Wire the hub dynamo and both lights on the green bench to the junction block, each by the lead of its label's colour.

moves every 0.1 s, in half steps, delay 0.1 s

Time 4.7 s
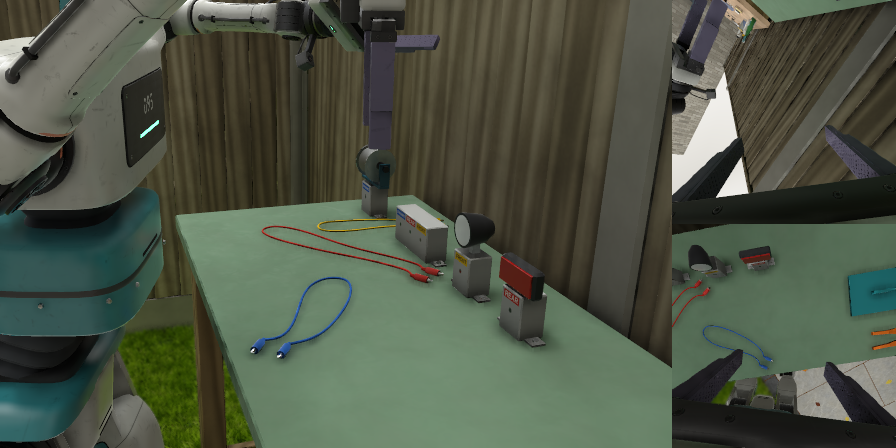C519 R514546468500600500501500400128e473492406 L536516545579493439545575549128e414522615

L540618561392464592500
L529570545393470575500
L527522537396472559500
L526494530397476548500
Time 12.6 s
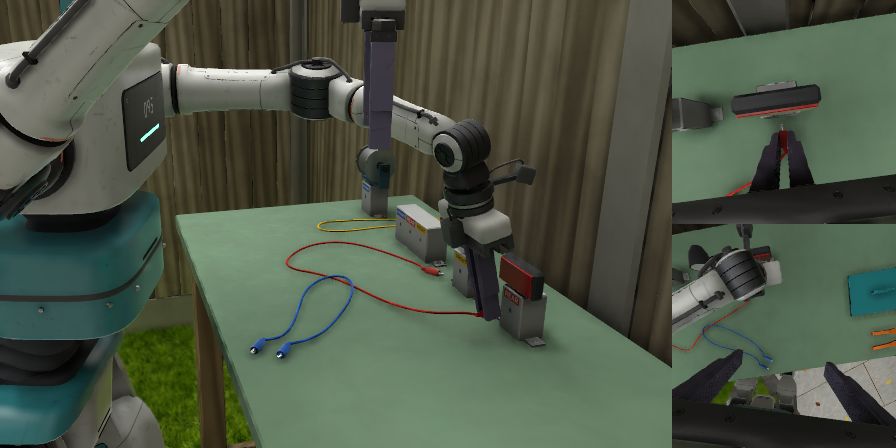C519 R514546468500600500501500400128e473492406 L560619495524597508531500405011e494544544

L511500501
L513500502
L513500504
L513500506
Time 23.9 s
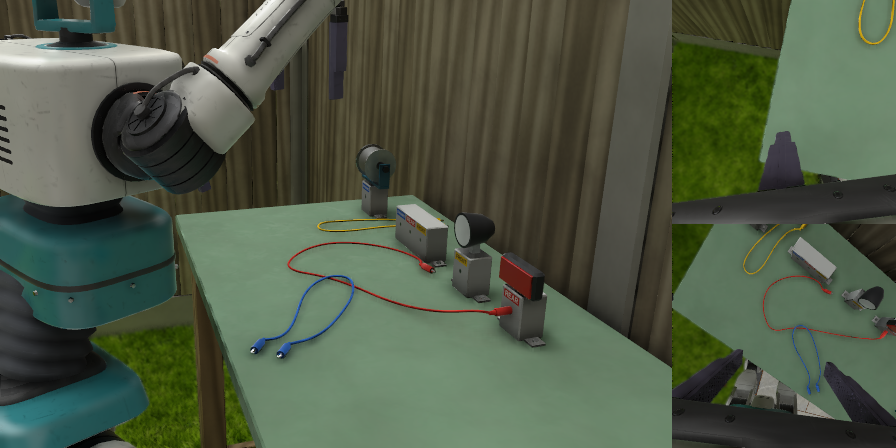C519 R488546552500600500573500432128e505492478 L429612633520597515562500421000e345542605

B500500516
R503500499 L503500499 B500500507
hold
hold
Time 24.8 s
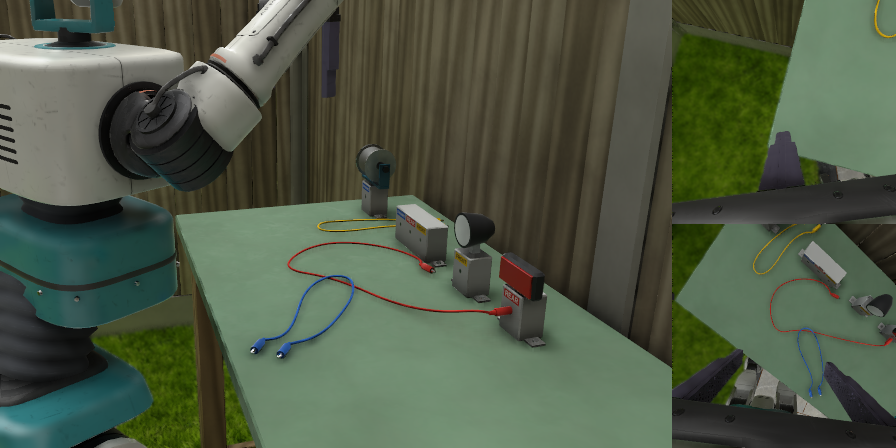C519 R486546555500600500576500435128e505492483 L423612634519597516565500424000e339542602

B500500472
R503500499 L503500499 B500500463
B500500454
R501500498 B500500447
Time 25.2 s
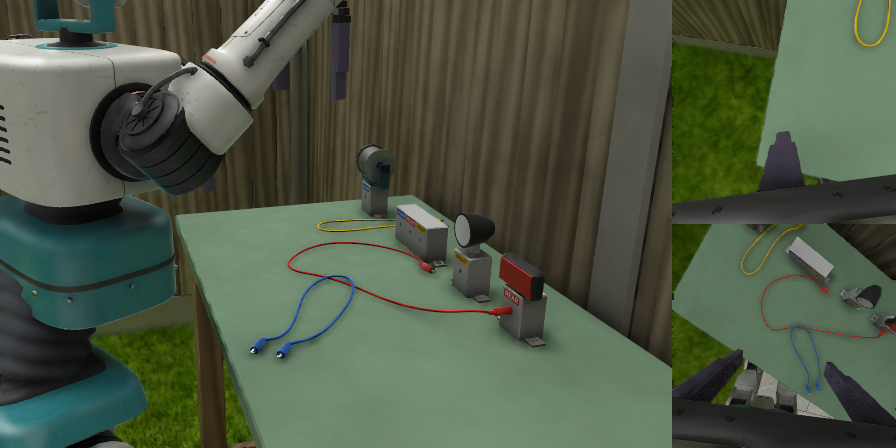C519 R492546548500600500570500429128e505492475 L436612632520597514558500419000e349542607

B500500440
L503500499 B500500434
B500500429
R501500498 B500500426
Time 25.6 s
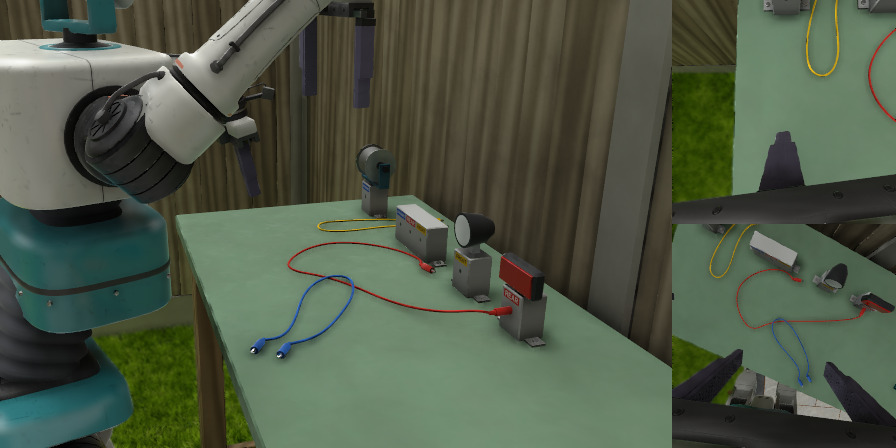C519 R504546528500600500554500416128e501492451 L467612622522597509540500408000e381542616

B500500424
B500500422
B500500422
B500500424
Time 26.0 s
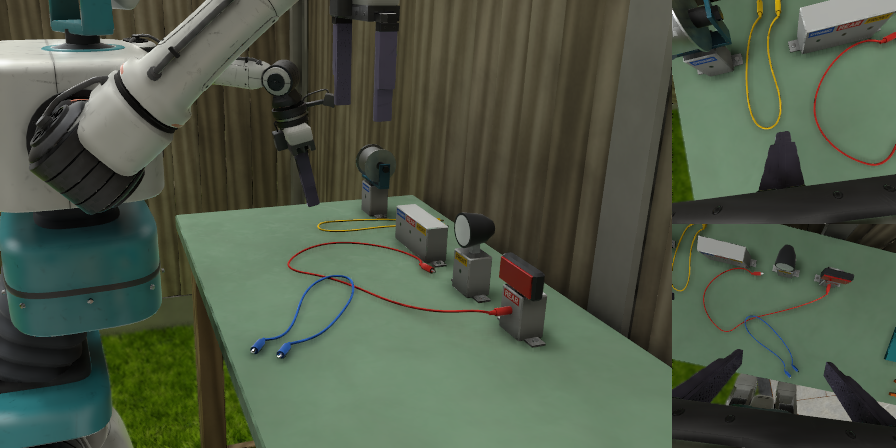C519 R512546506500600500535500406128e494492433 L495612605524597505520500402000e406542618

B500500427
B500500430
B500500435
B500500441
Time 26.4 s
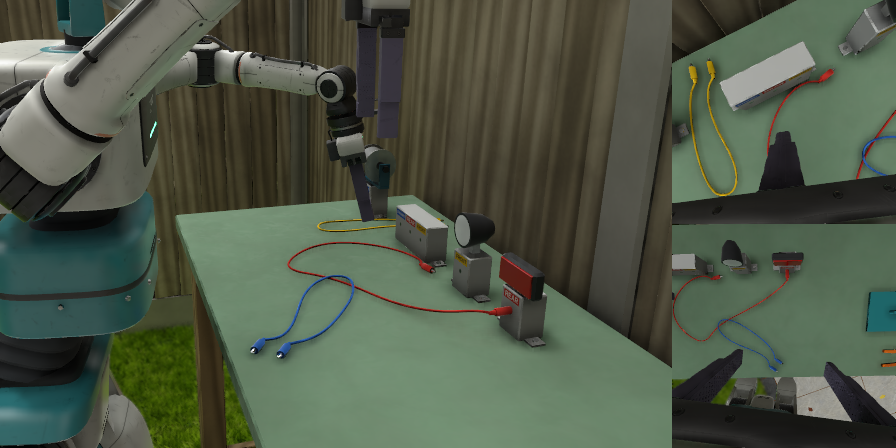C519 R514546480500600500512500401128e481492414 L522612581524597499497500400000e438542614

B500500448
L499500502 B500500456
B500500465
R501500503 L499500502 B500500474
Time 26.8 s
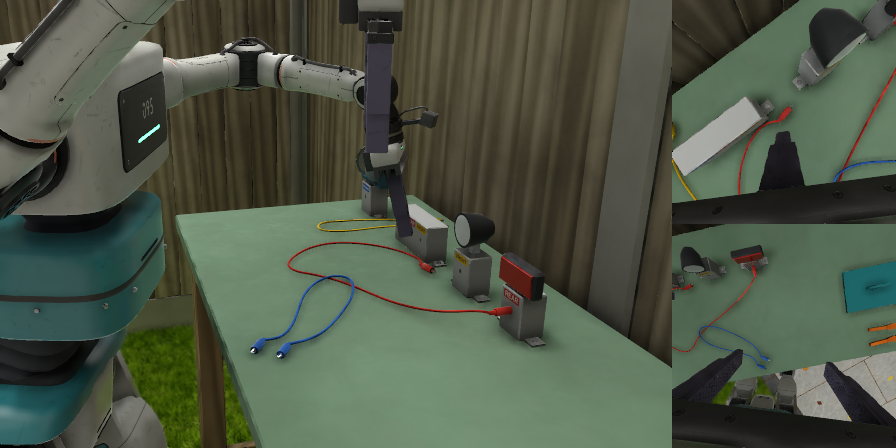C519 R513546462500600500496500400128e469492402 L537612560524597495480500402000e459542607

L499500502 B500500484
R501500503 L498500504 B500500493
R499500502
hold
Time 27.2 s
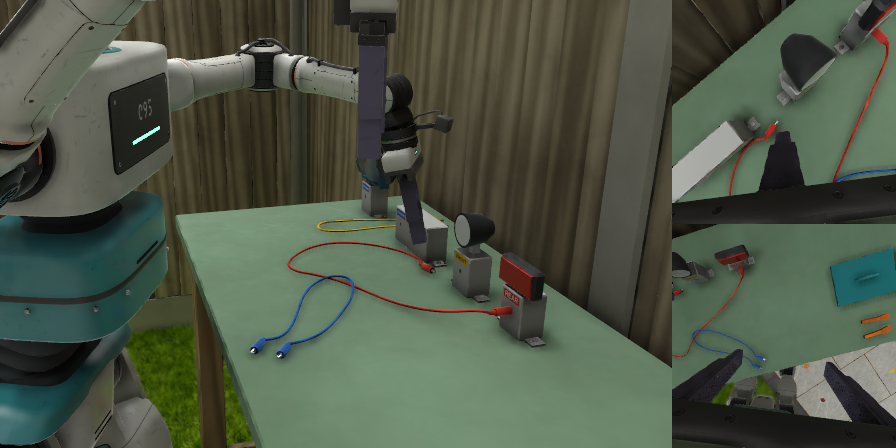C519 R512546456500600500490500400128e465493399 L541612553523597494475500403000e466542604

hold
hold
B500500502
B500500508
B500500517
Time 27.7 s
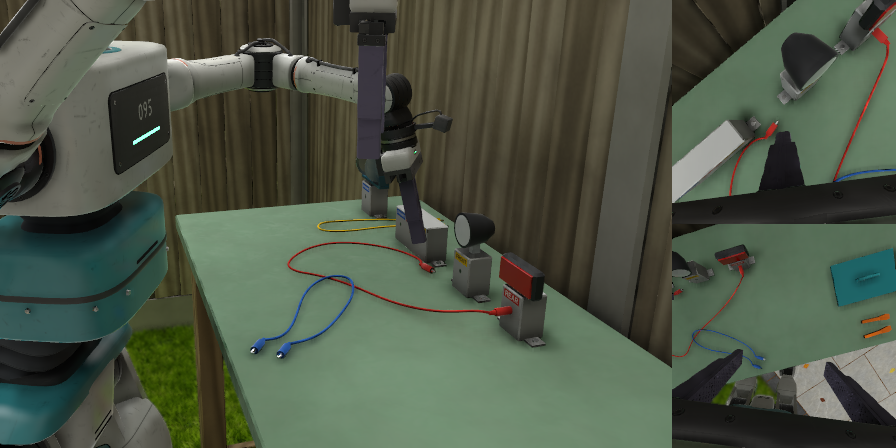C519 R512547457500600500490500400128e465492399 L540612554524597494475500403000e465542604

B500500528
R501500503 L499500502 B500500537
B500500546
R499500502 L499500502 B500500553
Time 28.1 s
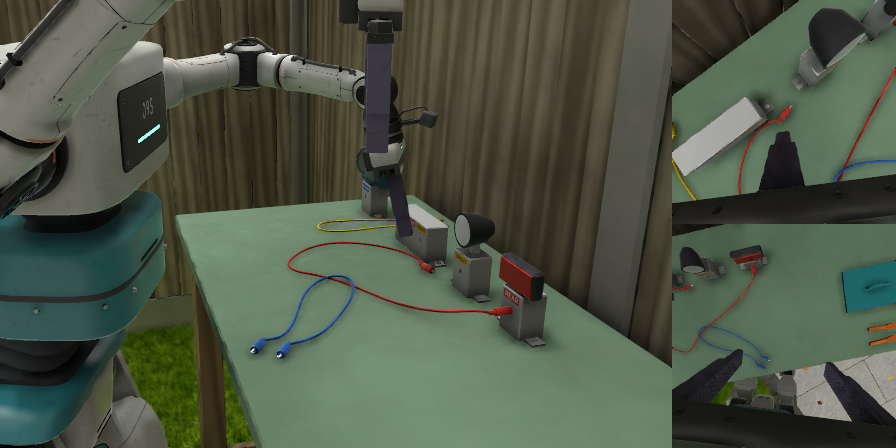C519 R514546467500600500500500400128e474493407 L532612567524597496485500401000e450542610

L499500502 B500500560
B500500566
R499500502 B500500571
L499500502 B500500574
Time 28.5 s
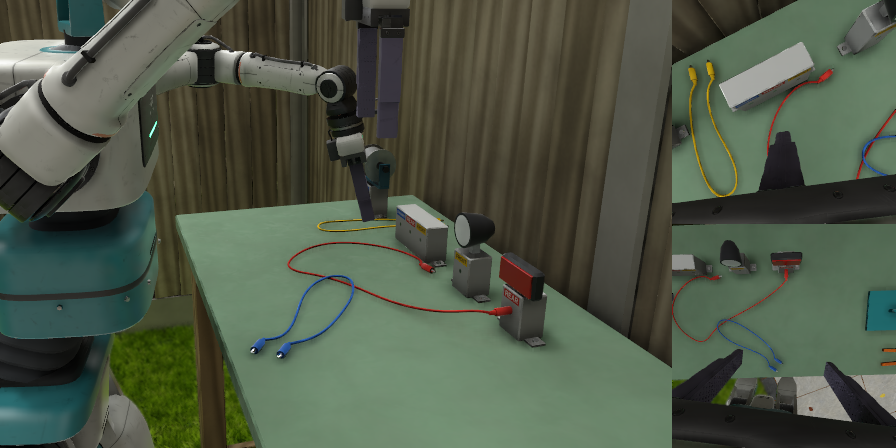C519 R514546486500600500517500401128e484493418 L516612587524597500501500400000e430542616

B500500576
B500500578
B500500578
B500500576
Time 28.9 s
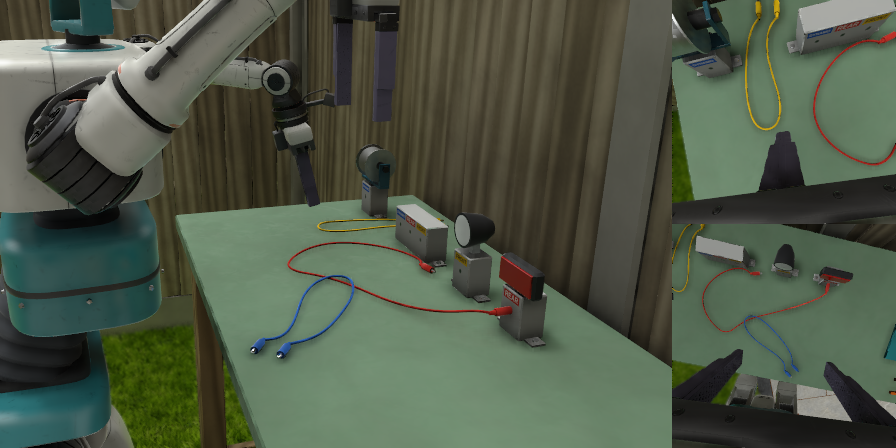C519 R510547512500600500540500408128e496493439 L488612611524597506525500403000e398542618

B500500574
B500500570
B500500565
B500500559
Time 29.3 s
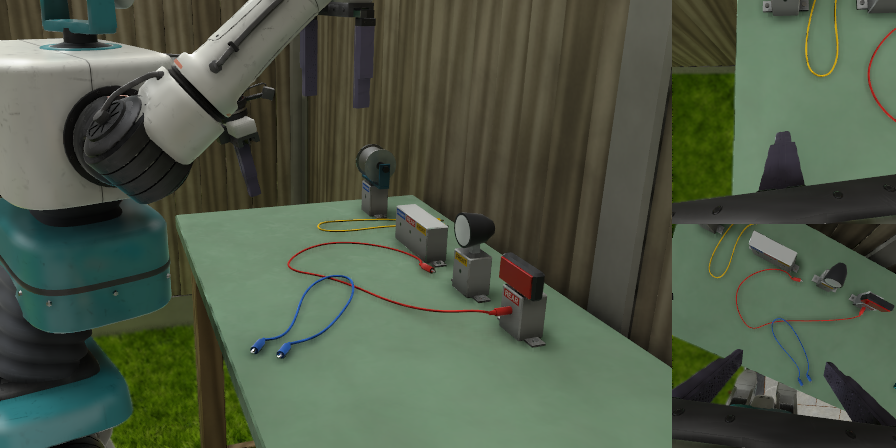C519 R500547535500600500560500420128e503493462 L455612626522597511547500411000e366542613

L501500498 B500500552
B500500543
R501500498 B500500535
B500500526
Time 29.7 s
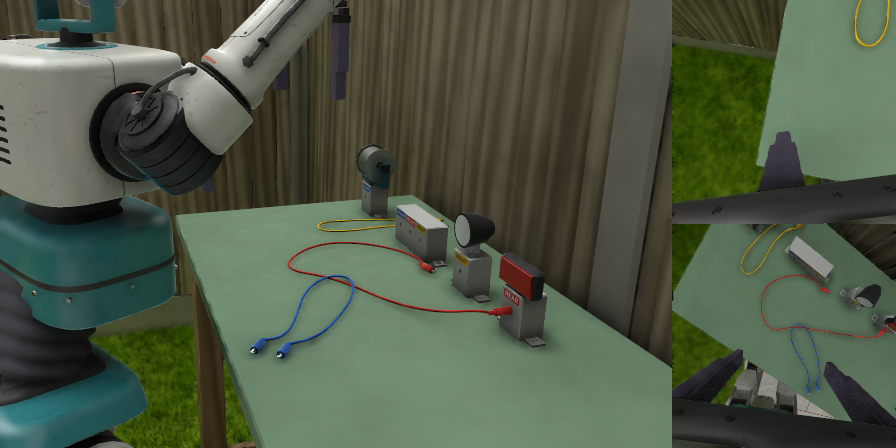C519 R488547552500600500573500432128e505492481 L429612633520597515561500421000e342542603

L503500499 B500500516
R503500499 L504500500 B500500507
hold
hold
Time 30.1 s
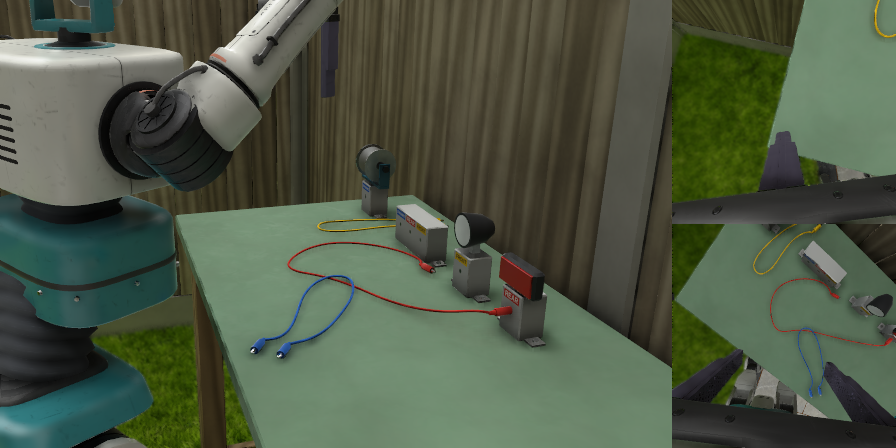C519 R485546555500600500576500435128e505492484 L423612634519597516565500424000e338542601

hold
hold
B500500498
B500500493
B500500484
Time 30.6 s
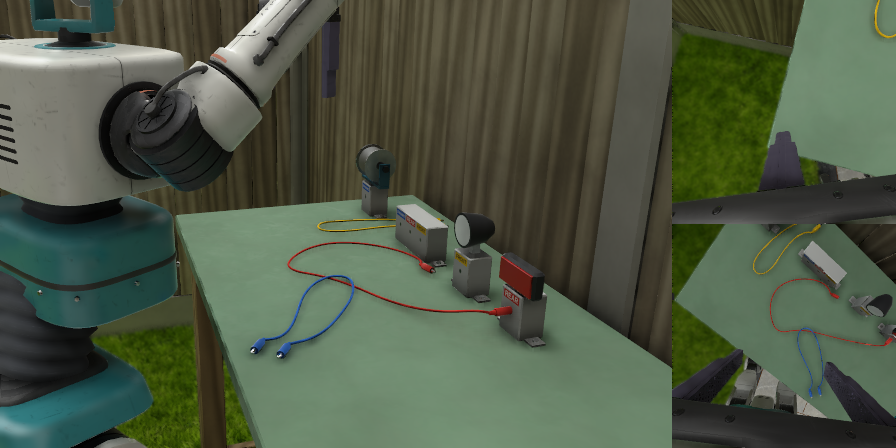C519 R486547555500600500576500435128e506493483 L423612634519597516565500424000e339542602

B500500475
R503500499 L503500499 B500500466
B500500459
R501500498 B500500451
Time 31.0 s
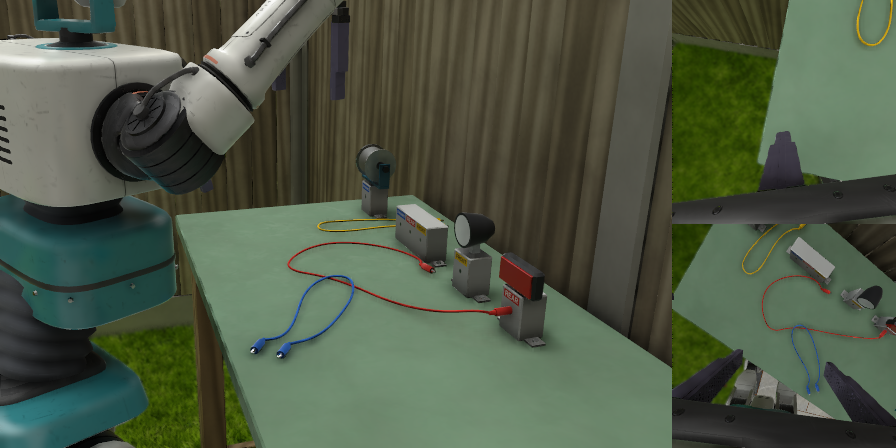C519 R491547548500600500571500429128e505493476 L434612632520597514559500419000e348542606

B500500444
L503500499 B500500438
B500500434
R501500498 B500500429
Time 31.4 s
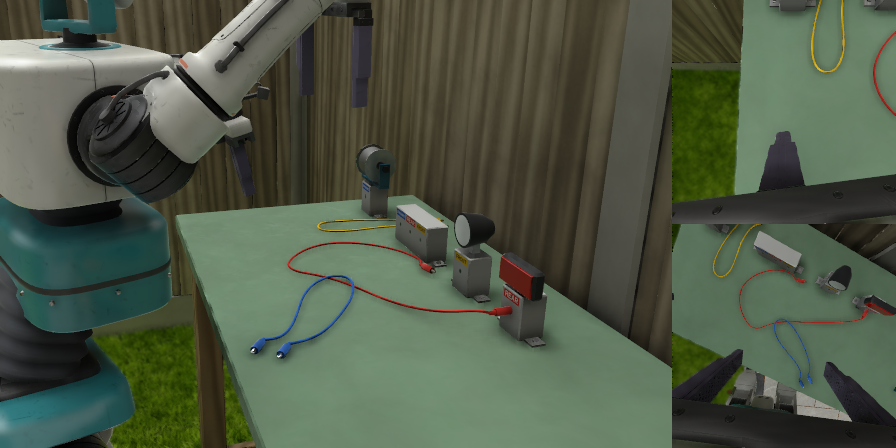C519 R501547532500600500558500418128e503493458 L460612625522597511544500410000e371542614

B500500425
B500500423
B500500422
B500500421
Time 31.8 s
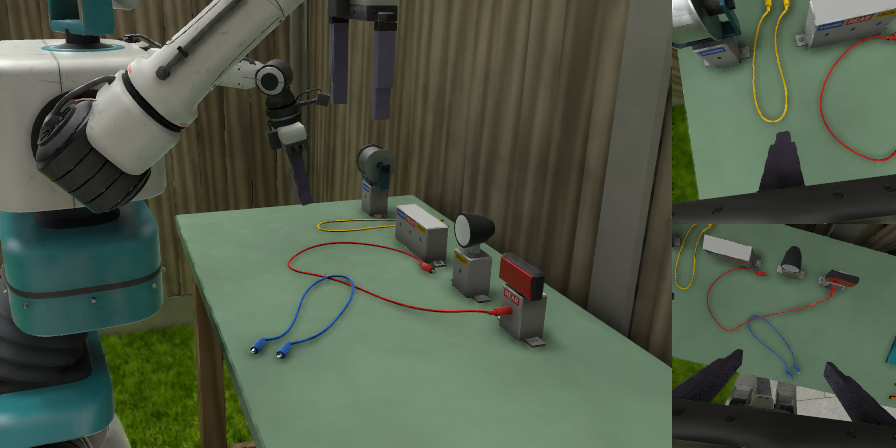C519 R511547508500600500537500407128e496493436 L492612608524597505522500403000e402542618

B500500421
B500500423
B500500426
B500500429
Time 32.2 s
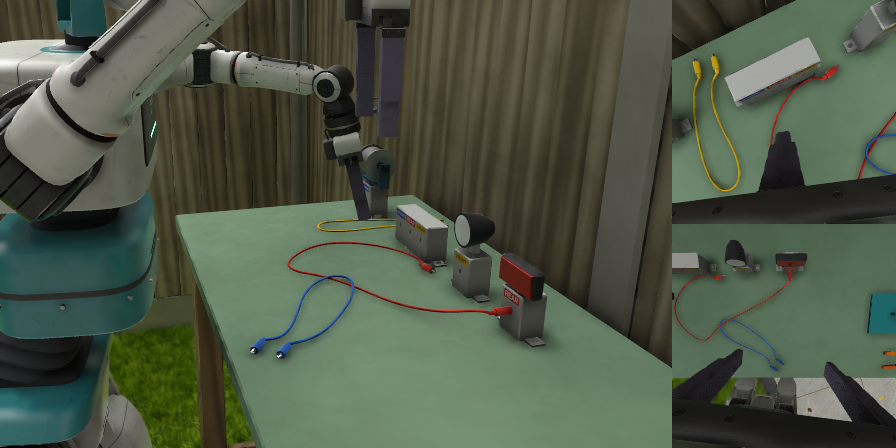C519 R514547482500600500514500401128e482493415 L520612583524597499498500400000e436542615

B500500434
B500500439
B500500445
B500500452
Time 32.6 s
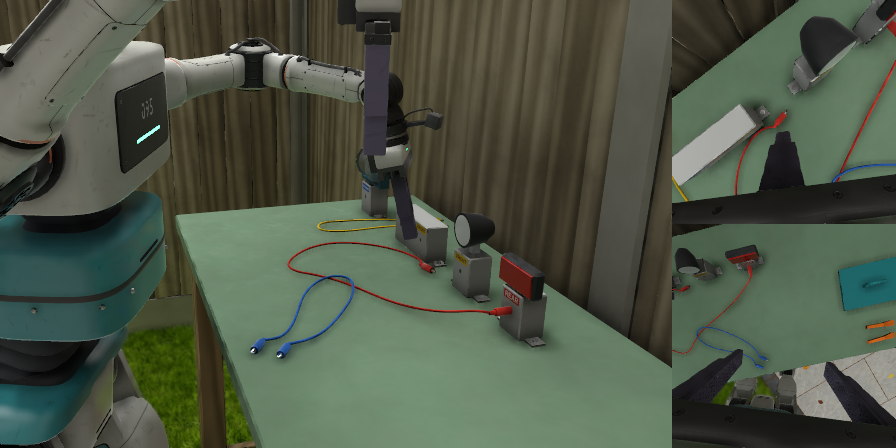C519 R512547459500600500493500400128e467493400 L539612556523597494477500403000e463542605

L499500502 B500500459
R501500503 B500500467
B500500476
L499500502 B500500485
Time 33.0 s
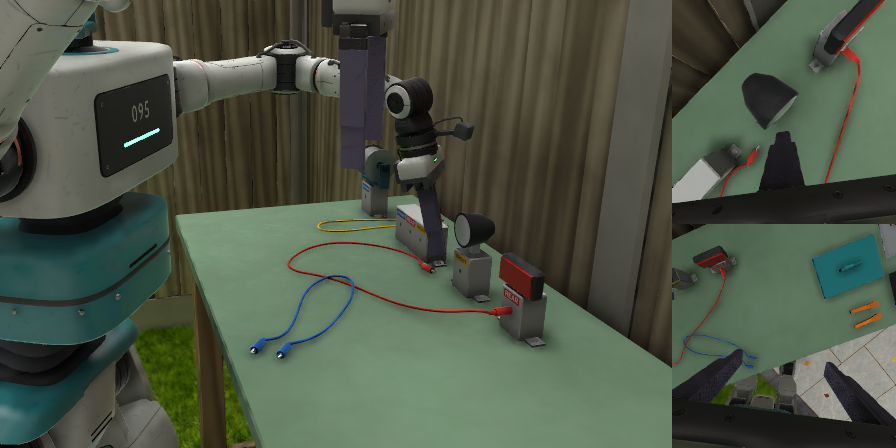C519 R508547445500600500480500402128e455493393 L548612538523597491465500406000e479542596

R501500503 L498500504 B500500493
hold
hold
hold
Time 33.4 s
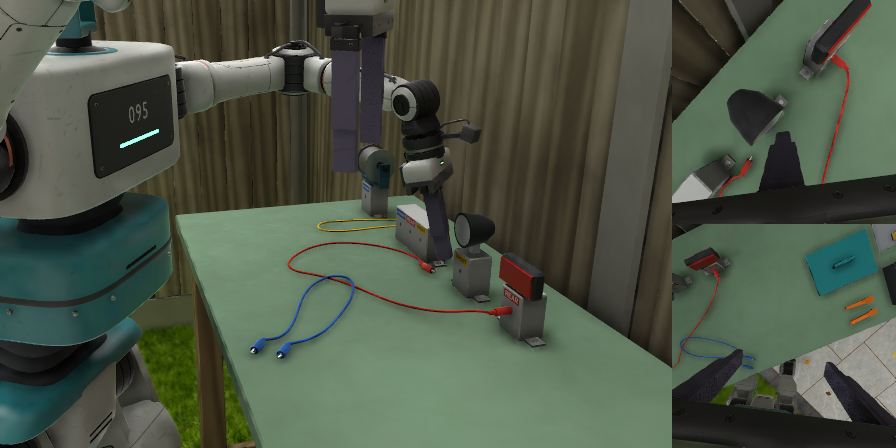C519 R508547442500600500477500403128e453493392 L549612534522597491462500408000e482542594

hold
hold
L504500502501500498500
L510500503500498496500
L516500503502496492500
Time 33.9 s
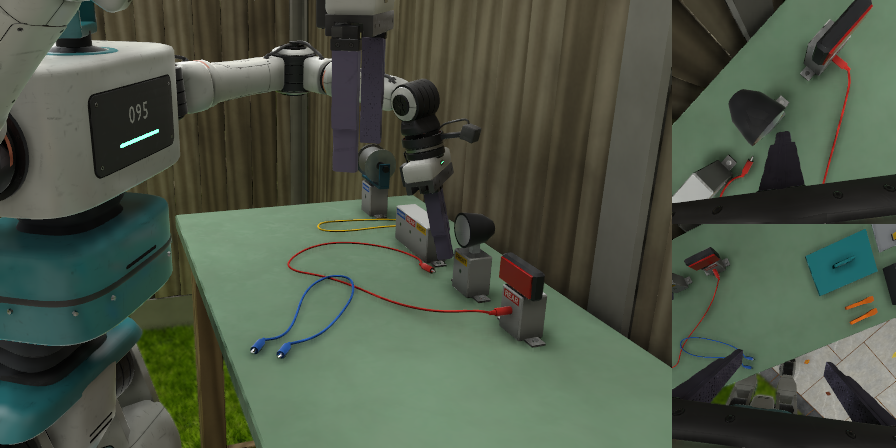C519 R508547442500600500477500403128e453493392 L550612534524597491462500407000e482542595

L526500506502494487500
L533498505501494483500
L541494506502494477500
L563488508501494470500
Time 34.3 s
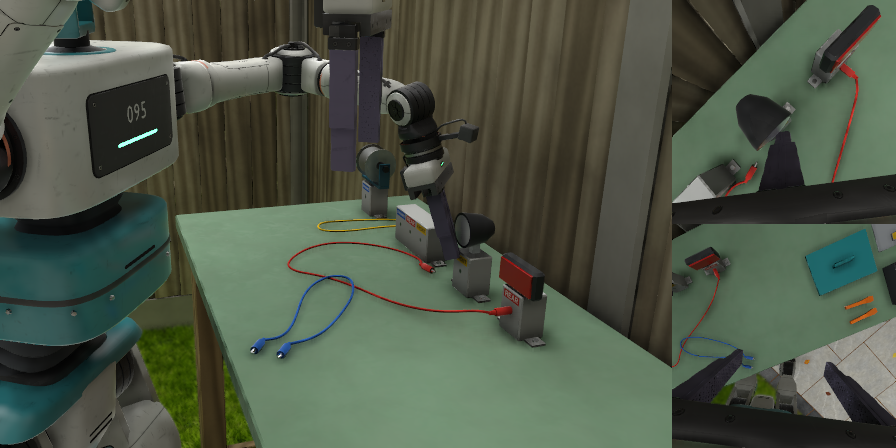C519 R507546442501600500477500403128e453493392 L553613535533594494466506406000e481543595

L585480507498494463500e496498503
L607470504495494455500e496492503
L509510500499500502500 B500500500
hold
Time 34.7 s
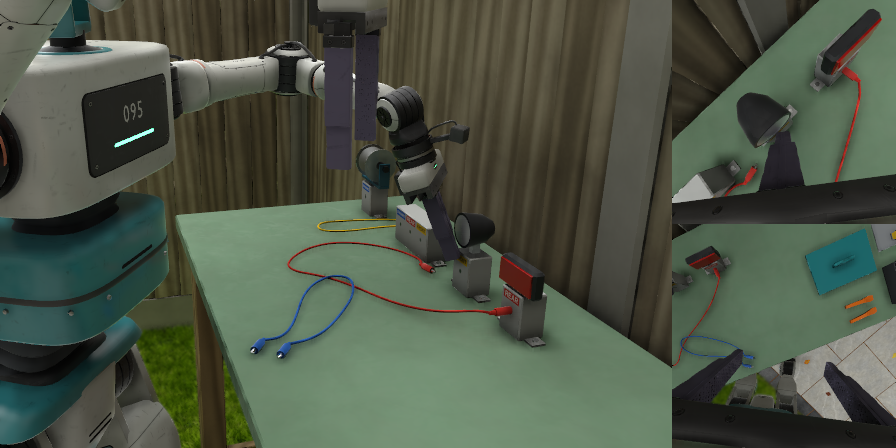C519 R506546442501600500477500403128e453493392 L553613535537593494468507405000e480543595

L511510501
hold
hold
L501516516501512498531
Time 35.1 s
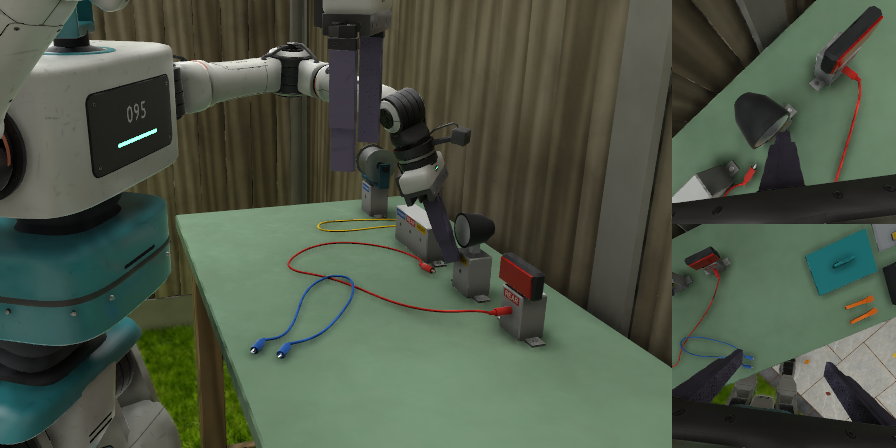C519 R507546442500600500477500403128e453493392 L553614535537593494468507405000e480543596

L491534533501524503500
L476556555503536508500
L469560560503544508500
L482566567505532507500
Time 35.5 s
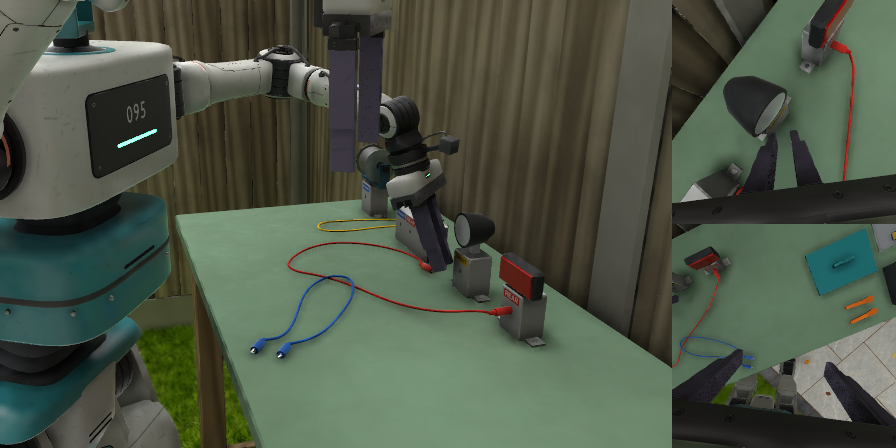C519 R507546442500600500477500403128e453493392 L548620541532594487448506415031e475545600

L490548526503520504500
L494536508
L496540503502502501469
L497542505503500504500
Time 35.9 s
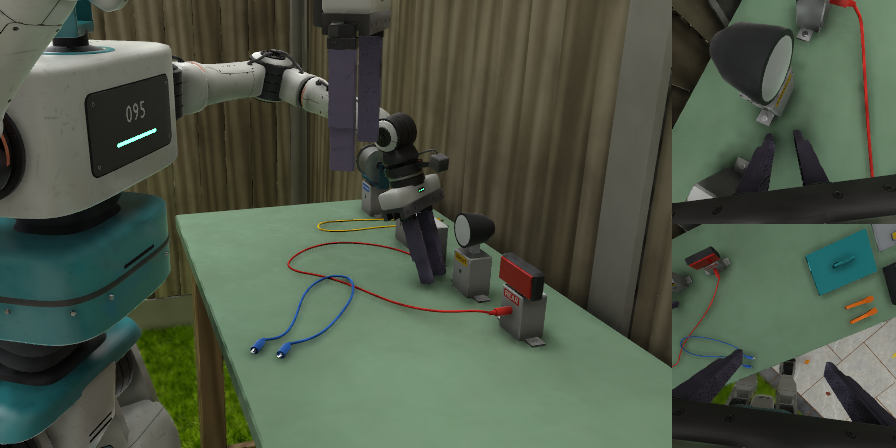C519 R507546442501600500477500403128e453492392 L547627547529594484437506422031e470547603

hold
L496542505
hold
hold
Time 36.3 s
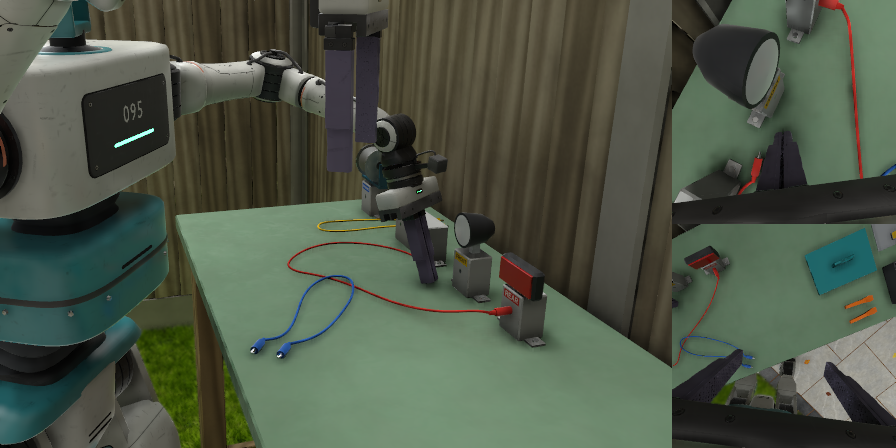C519 R506546441501600500477501403128e453493392 L545628544527595482436503423000e471547602

hold
hold
hold
L514516522505498498518
L512490521505500498500
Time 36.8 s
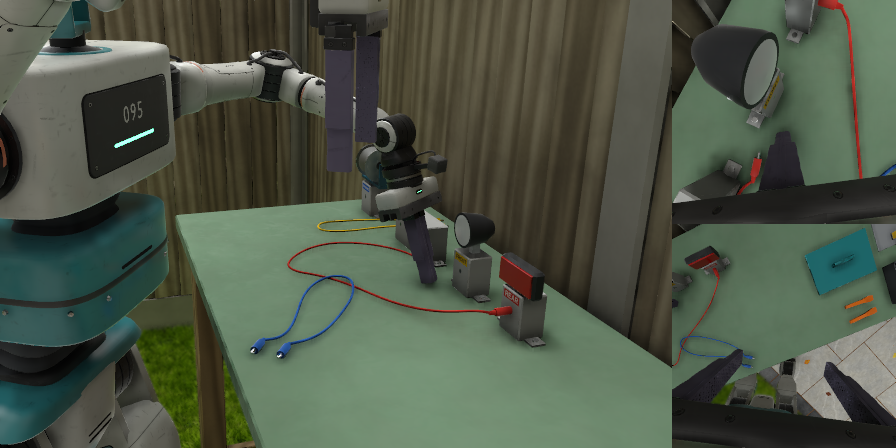C519 R506546442501600500477501403128e453493392 L545628544526595482436503423000e471547602

L503456517505506498500
L491430509508516502500
Re500498500 L486446529520528509500e509478495
L487478549528538516500
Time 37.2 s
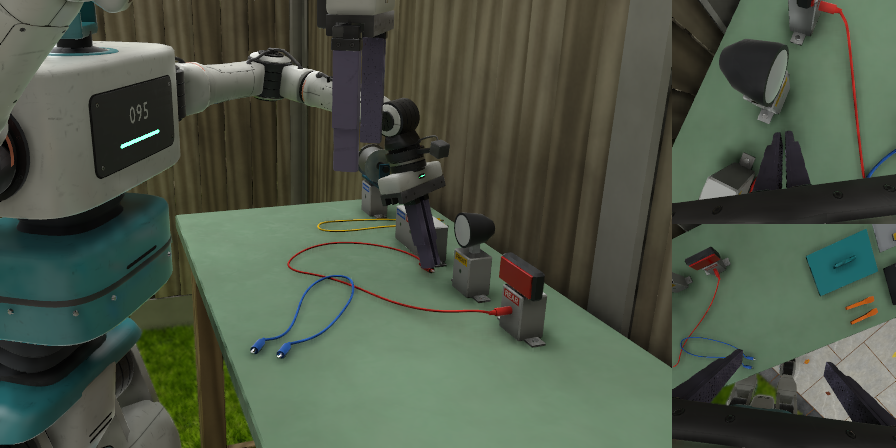C519 R507546442500600500477500403128e453493392 L545619548524596484432505427017e469545604

L491492547524534514500
L493494534518524509500
L496496518511512505500
L500500504
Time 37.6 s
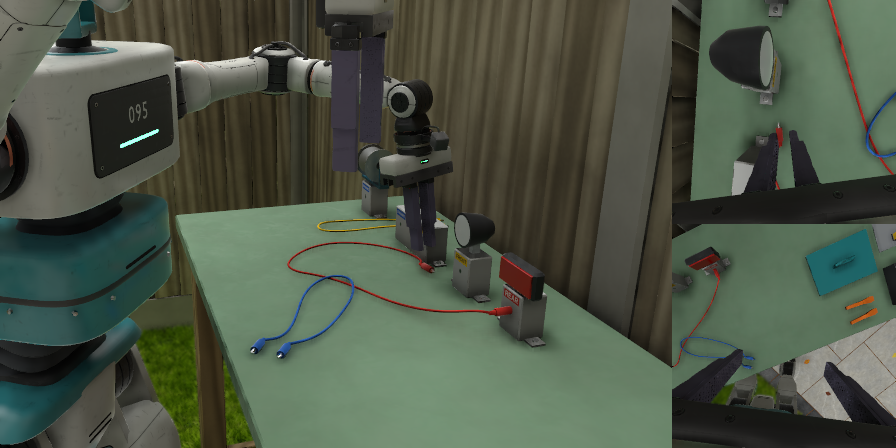C519 R507546442500600500477500403128e453493392 L543616557513599497416509447018e472543602

hold
hold
L506518505
L512534508500502500500
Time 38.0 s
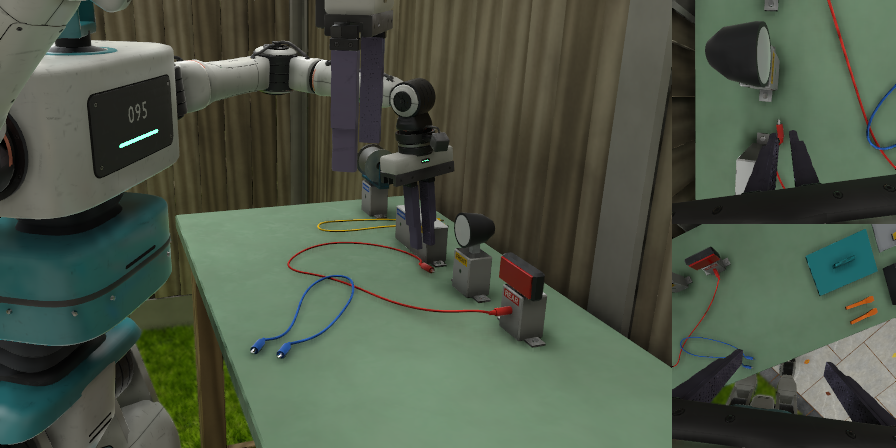C519 R507546442500600500477500403128e453493392 L543616558512599498415509448018e473543601

L512542508
L508540506500502500500
L504536502
L502530501
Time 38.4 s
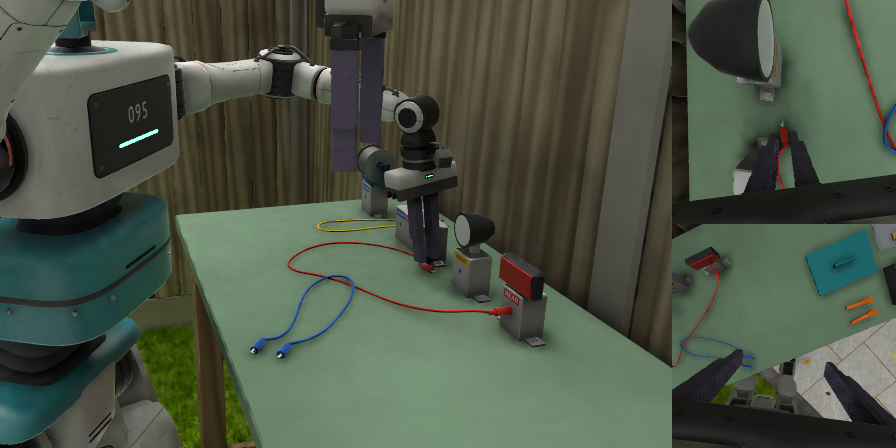C519 R507547442500600500477500403128e453493392 L545624559511599498414509450018e475544600

L500518500
hold
L500502500500500500482
hold
